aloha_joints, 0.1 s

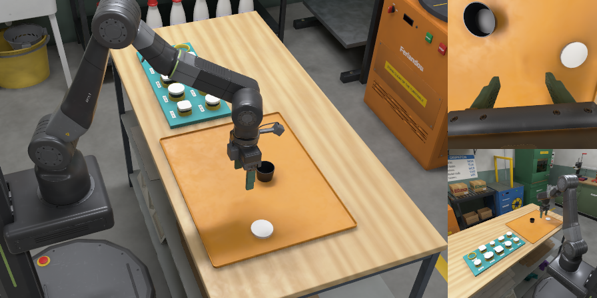R joints 22 36 79 0 65 -22, 516 -257 923, 0 0 -100, -1 -100 0, 73. Torso joints 388. Base. Camera 68 -1273 2015, 27 69 -67, 94 -35 1
[0.389, 0.632, 1.374, 0.001, 1.140, -0.376, 0.67, 0.388, 0.000, 0.000, 0.000]

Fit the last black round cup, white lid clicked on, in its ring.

[0.476, 0.696, 1.274, -0.006, 1.171, -0.469, 0.67, 0.388, 0.000, 0.000, 0.000]
